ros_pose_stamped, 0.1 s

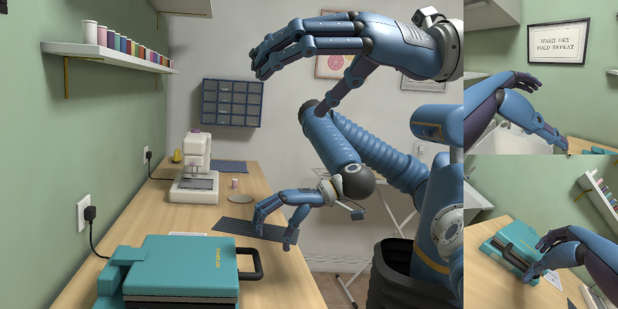R 500 404 160, 42 17 -89, 84 30 45, 61, tips 15 3 144, 23 79 142, 6 79 142, -10 80 137. L 436 722 511, 82 -18 -54, -45 -78 -43, 116, tips 15 27 139, 23 -111 142, 6 -111 142, -11 -111 137. Camera 368 1157 508, 31 -93 -20, -94 -33 6
right_pose: {position: {x: 0.5004, y: 0.4036, z: 0.1603}, orientation: {x: 0.558, y: 0.797, z: 0.193, w: 0.127}}
right_gripper: {position: 0.0607}
right_thumb: {thumb_x: 0.0151, thumb_y: 0.0034, thumb_z: 0.1435}
right_index: {index_x: 0.0230, index_y: 0.0789, index_z: 0.1421}
right_middle: {middle_x: 0.0059, middle_y: 0.0793, middle_z: 0.1420}
right_ring: {ring_x: -0.0104, ring_y: 0.0800, ring_z: 0.1374}
left_pose: {position: {x: 0.4361, y: 0.7223, z: 0.5108}, orientation: {x: -0.815, y: 0.321, z: -0.476, w: 0.076}}
left_gripper: {position: 0.1162}
left_thumb: {thumb_x: 0.0151, thumb_y: 0.0268, thumb_z: 0.1388}
left_index: {index_x: 0.0231, index_y: -0.1109, index_z: 0.1422}
left_middle: {middle_x: 0.0060, middle_y: -0.1108, middle_z: 0.1421}
left_ring: {ring_x: -0.0106, ring_y: -0.1115, ring_z: 0.1375}

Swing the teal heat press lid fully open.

right_pose: {position: {x: 0.4986, y: 0.4076, z: 0.1553}, orientation: {x: 0.551, y: 0.801, z: 0.194, w: 0.130}}
right_gripper: {position: 0.0611}
right_thumb: {thumb_x: 0.0152, thumb_y: 0.0033, thumb_z: 0.1435}
right_index: {index_x: 0.0229, index_y: 0.0798, index_z: 0.1423}
right_middle: {middle_x: 0.0059, middle_y: 0.0798, middle_z: 0.1420}
right_ring: {ring_x: -0.0104, ring_y: 0.0793, ring_z: 0.1374}
left_pose: {position: {x: 0.4355, y: 0.7218, z: 0.5111}, orientation: {x: -0.815, y: 0.321, z: -0.477, w: 0.076}}
